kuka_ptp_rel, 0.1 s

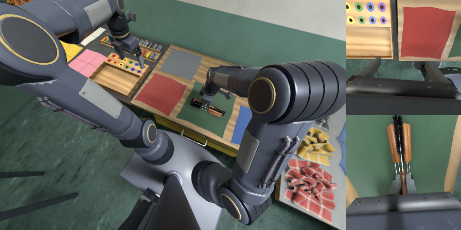R joints -54 50 -26 98 3 48 119, 409 38 866, 0 -2 -100, -100 -6 0, 13. L joints 23 -3 -2 97 -19 78 -23, 325 428 1054, 0 0 -100, 0 -100 0, 110. Torso joints 474. Base. Head 30 66. Camera 23 31 1464, 35 20 -92, 50 -87 0

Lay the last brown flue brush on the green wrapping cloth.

R: GRIP(28.0)
